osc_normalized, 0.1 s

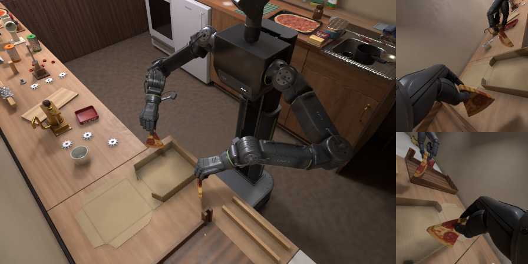R 521 -70 182, 26 20 -94, 74 58 33, 0, tips 13 31 104, 14 47 105, 5 36 60, -8 34 54, -18 33 48. L 521 216 191, 26 -20 -95, -74 58 -33, 0, tips 13 -31 104, 14 -47 105, 6 -36 60, -8 -34 54, -18 -33 48. Base. Camera 882 610 970, -46 -51 -73, -74 67 -1

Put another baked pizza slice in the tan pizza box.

[0.054, 0.047, -0.038, -0.020, 0.019, -0.139, 0.99, 0.000, 0.000, 0.000, 0.000, 0.000, 0.000, 0.000, 0.000, 0.000, 0.000, 0.000, 0.000, 0.000, 0.000, 0.000, -0.001, -0.003, 0.001, 0.000, 0.000, 0.000, 1.00, 0.000, 0.000, 0.000, 0.000, 0.000, 0.000, 0.000, 0.000, 0.000, 0.000, 0.000, 0.000, 0.000, 0.000, 0.000, 0.000, 0.000, 0.000]
